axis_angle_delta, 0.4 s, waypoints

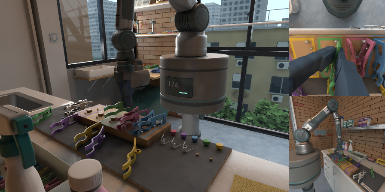R 409 -98 92, 0 2 -100, 31 95 2, 4. Base. Camera 967 414 347, -76 -58 -28, -60 80 -3

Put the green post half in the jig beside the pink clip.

position: 0.1 0.0 -0.5; rotation: -0.90 -0.39 -0.20 0.1; gripper: 0.0
base: 0.0 0.0 0.0
